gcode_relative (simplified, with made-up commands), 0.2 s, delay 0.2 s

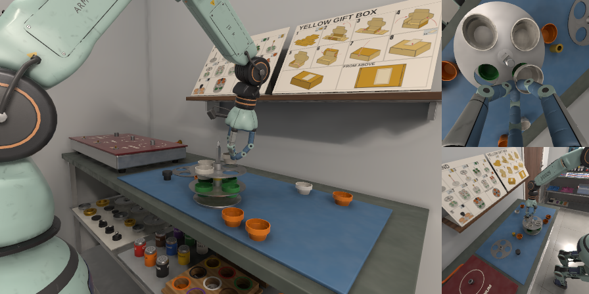R 482 8 148, 5 24 -97, 97 24 11, 1, tips 0 -7 147, 9 6 147, -7 4 146. Base. Camera -63 -448 291, 72 68 -17, 69 -72 2

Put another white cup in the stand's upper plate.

G91 G1 X-0.1 Y-0.2 Z-9.9 A0.0 B0.3 C0.0 S0.1
